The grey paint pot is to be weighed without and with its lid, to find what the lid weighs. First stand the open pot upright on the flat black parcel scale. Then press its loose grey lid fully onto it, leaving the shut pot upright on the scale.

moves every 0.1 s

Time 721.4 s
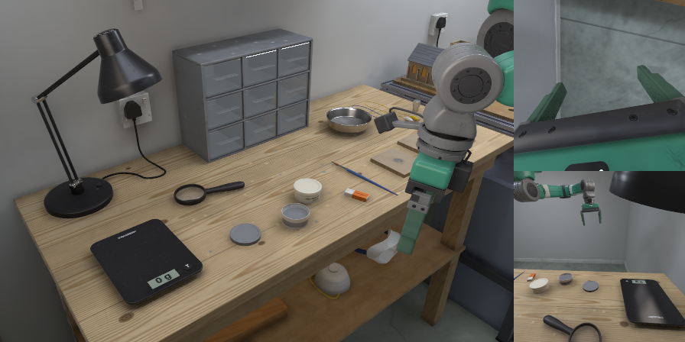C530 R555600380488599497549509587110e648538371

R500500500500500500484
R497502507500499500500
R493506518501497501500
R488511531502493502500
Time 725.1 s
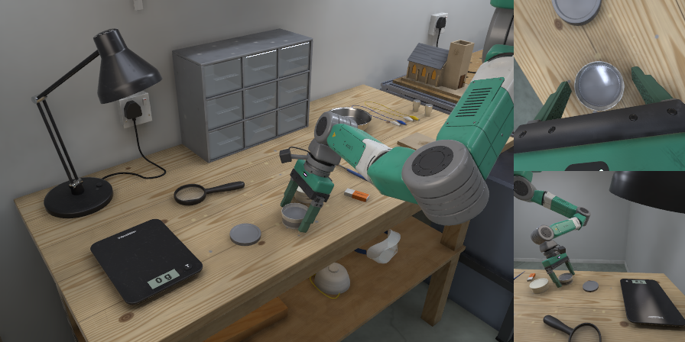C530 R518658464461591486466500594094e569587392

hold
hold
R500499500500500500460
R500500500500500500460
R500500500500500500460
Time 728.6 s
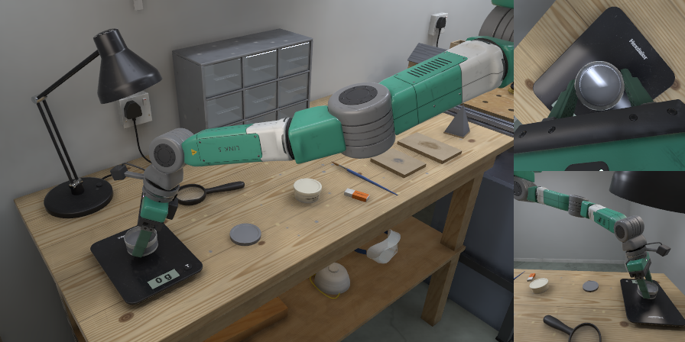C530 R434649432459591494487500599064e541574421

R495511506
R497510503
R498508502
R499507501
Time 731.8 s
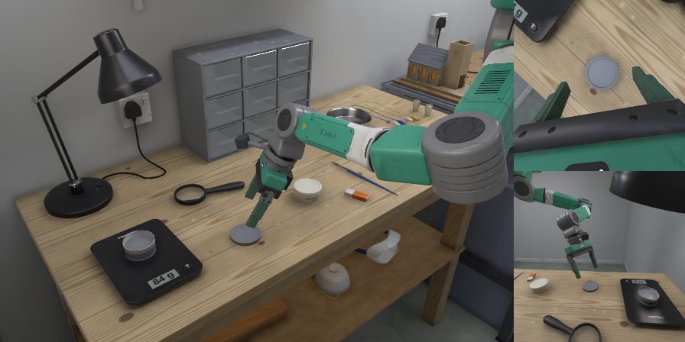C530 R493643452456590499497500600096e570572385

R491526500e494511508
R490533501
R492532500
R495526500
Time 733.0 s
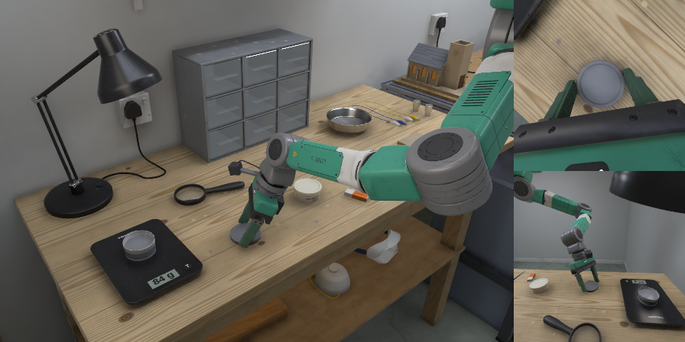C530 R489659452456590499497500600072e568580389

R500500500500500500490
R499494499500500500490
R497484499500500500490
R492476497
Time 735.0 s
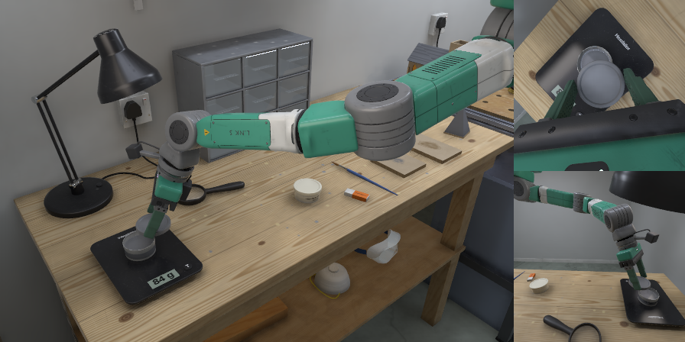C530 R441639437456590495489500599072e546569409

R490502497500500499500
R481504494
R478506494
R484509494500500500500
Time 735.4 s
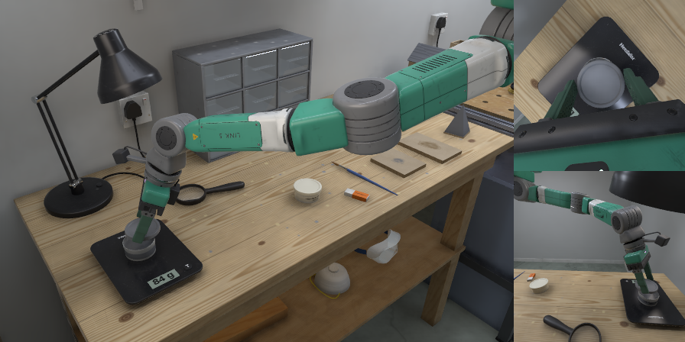C530 R435641434457590495489500599072e542570416

R490511497
R495512499
R498512499
R499510500
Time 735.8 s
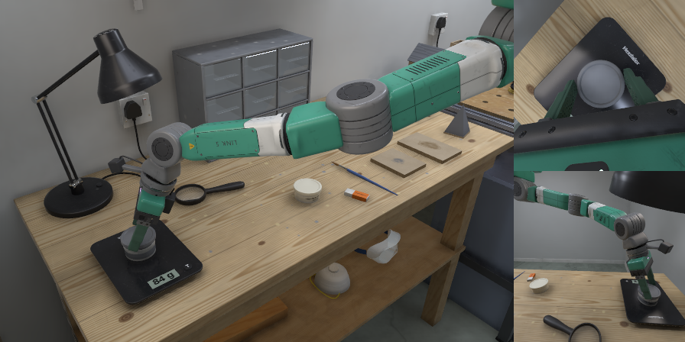C530 R433646434457590495489500599072e540572421

R500508500
R500507500
hold
hold
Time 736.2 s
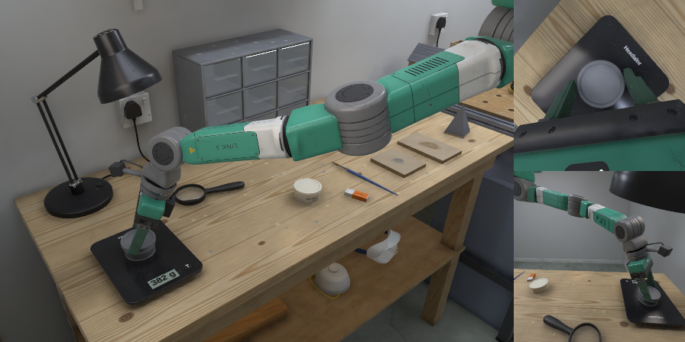C530 R432648434457590495489500599072e540573422

R501502500
hold
hold
R501506500
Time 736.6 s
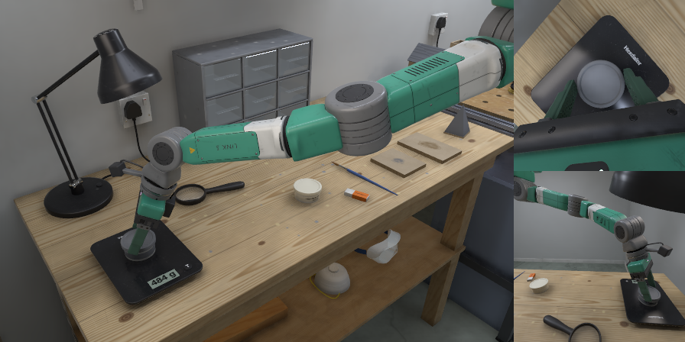C530 R432648434456590495489500599072e540573422

R501509500
R501511500
R501513500
hold
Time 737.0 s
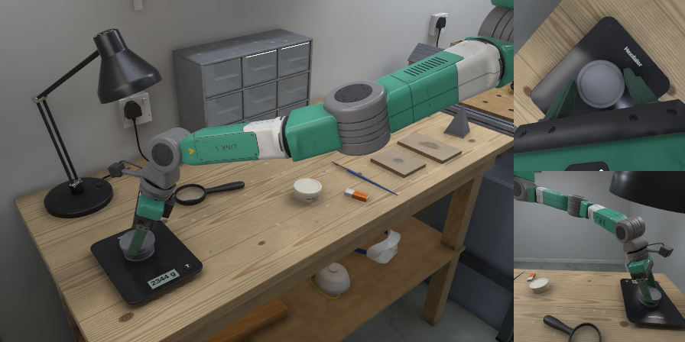C530 R432648434456590495489500599072e540574422

hold
R503510501
R503508501
R503505501
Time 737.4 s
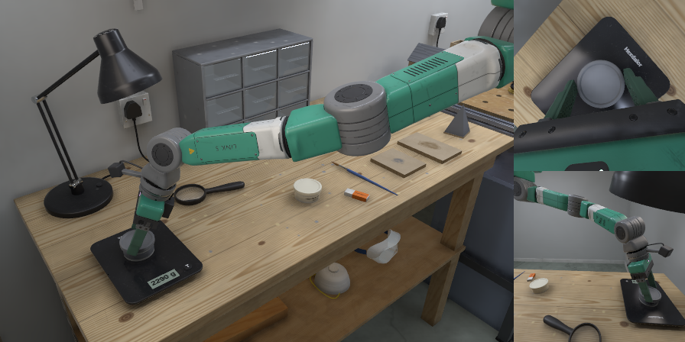C530 R432648434456590495489500599072e540574422

R503503501
R503502500
R502502500
hold
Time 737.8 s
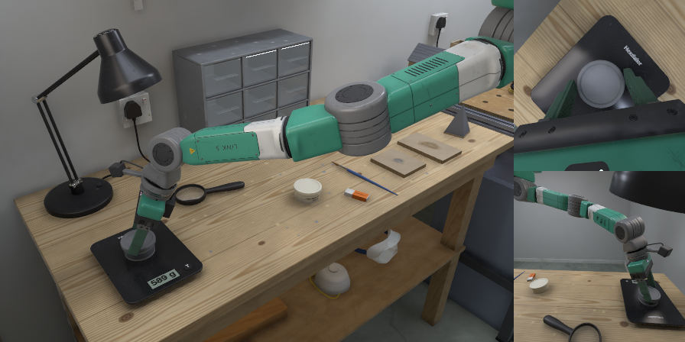C530 R432648434456590495489500599072e540574422

hold
R501502500500500499538
hold
hold
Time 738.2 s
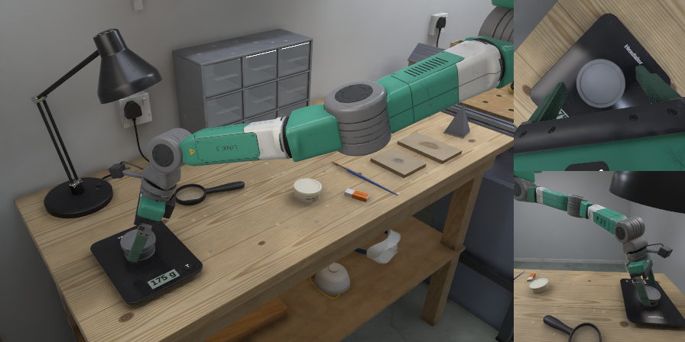C530 R432649434457590495489500599110e540574422

hold
R502494501
R506483501
R513471501
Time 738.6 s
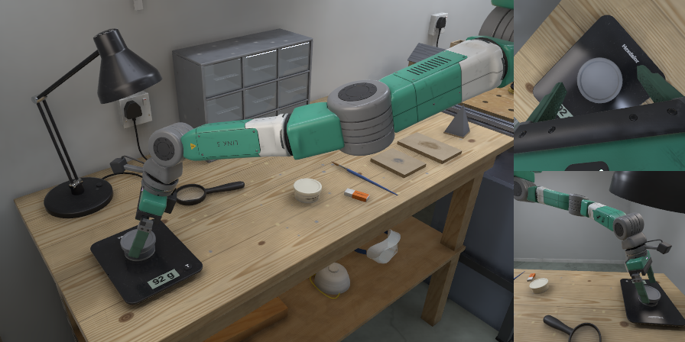C530 R434644434457590495489500599110e541572420

R519463501
R526460502
R531460503
R530464502
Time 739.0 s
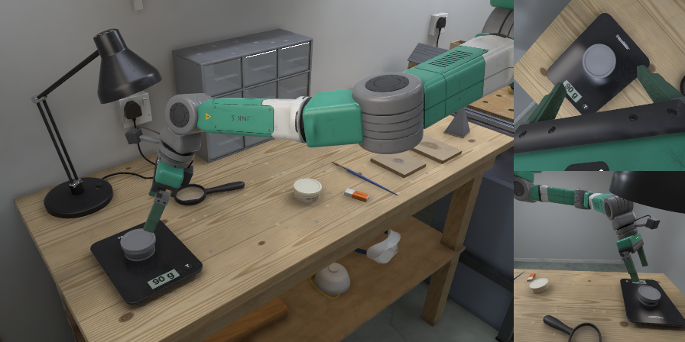C530 R444629435457590495489500599110e547564405

R524472502
R516482501
R508492501
hold
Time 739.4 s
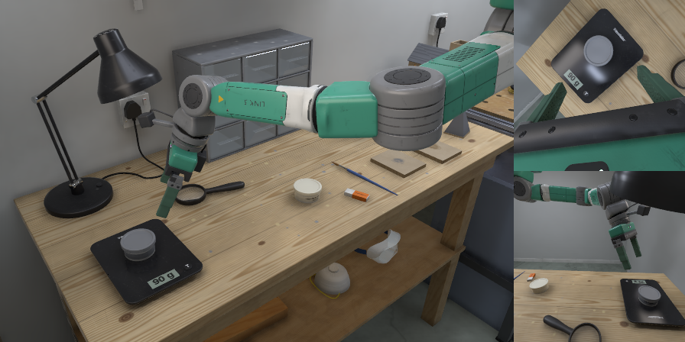C530 R450622436457590495489500599110e551559399

hold
hold
hold
hold
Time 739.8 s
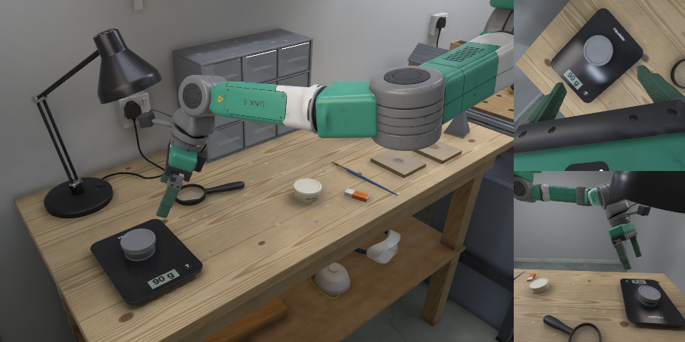C530 R450622436457590495489500599110e551559399

hold
hold
hold
hold
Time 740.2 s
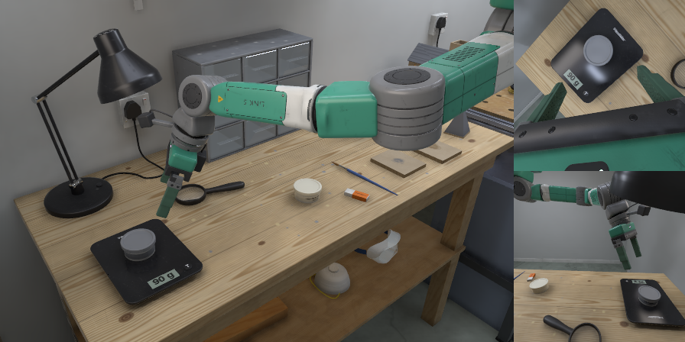C530 R450622436457590495489500599110e551559399

done
